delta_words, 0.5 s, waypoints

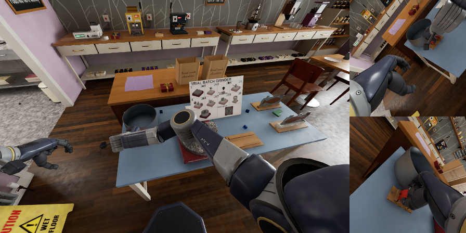R -245 632 399, 14 98 15, -22 -12 97, 15, tips 15 26 124, 15 67 125, 7 44 64, -10 41 57, -21 40 52. L -448 451 195, 0 100 0, -14 0 -99, 49, tips 15 -15 125, 24 -79 125, 6 -79 125, -10 -40 66, -21 -39 60. Base. Camera 688, 0 73 68, 100 0 0

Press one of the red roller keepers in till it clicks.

R right 6 up 28 close 14t502517495i502484495m500501499r499501499l500501499 L right 0 open 1t500500500i500500500m500500500r500500500l500500500 B500500500
